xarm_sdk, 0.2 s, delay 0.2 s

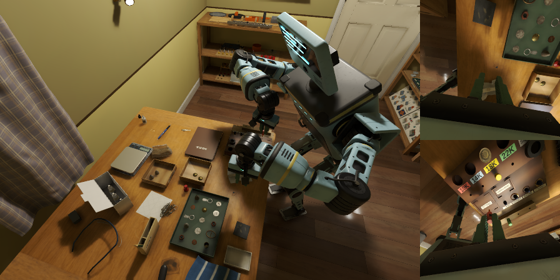R 363 0 116, -16 -12 -98, 60 -80 0, 11. L 570 247 120, 0 0 -100, 81 -58 0, 24. Base. Camera 806 665 843, -17 -67 -72, -97 25 0
right.set_servo_cartesian([363.1, 0.2, 115.8, 179.9, 11.8, 36.7])
right.set_gripper_position(84)
left.set_servo_cartesian([570.2, 246.9, 119.6, -179.9, 0.2, 54.4])
left.set_gripper_position(187)
base.move(0.0, 0.0, 0.0)

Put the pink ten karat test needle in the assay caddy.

right.set_servo_cartesian([359.9, 50.9, 89.7, 180.2, 11.5, 43.0])
right.set_gripper_position(62)
left.set_servo_cartesian([597.1, 340.2, 111.2, -179.6, 0.0, 53.5])
base.move(-0.1, -0.1, 0.0)
